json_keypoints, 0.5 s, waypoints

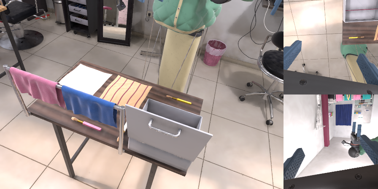R 715 196 1409, 2 100 -8, -98 1 -20, 110. L 552 610 1437, 0 0 -100, 0 -100 0, 110. Camera 1330 587 1653, -62 -38 -69, -60 80 10
{"right": {"points": [712.2, 76.3, 1419.3, 778.8, 195.4, 1422.6, 651.4, 196.4, 1396.4]}, "left": {"points": [552.5, 609.7, 1556.8, 552.3, 544.6, 1436.8, 552.3, 674.6, 1436.7]}}

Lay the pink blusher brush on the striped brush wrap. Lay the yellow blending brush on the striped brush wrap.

{"right": {"points": [733.0, 53.8, 1374.1, 842.9, 128.0, 1341.8, 738.6, 189.3, 1389.4]}, "left": {"points": [552.1, 609.8, 1556.7, 552.0, 544.8, 1436.7, 552.0, 674.8, 1436.7]}}
